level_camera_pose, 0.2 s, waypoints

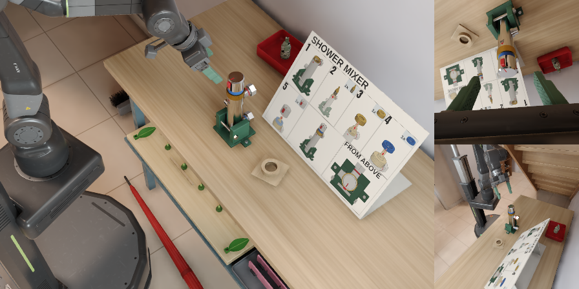R -15 1075 1012, 49 86 14, -26 0 96, 80. Camera 1368, 0 81 58, 100 0 0
R496769503549586514474500596080

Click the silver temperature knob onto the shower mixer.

R496768503549586514474500596080
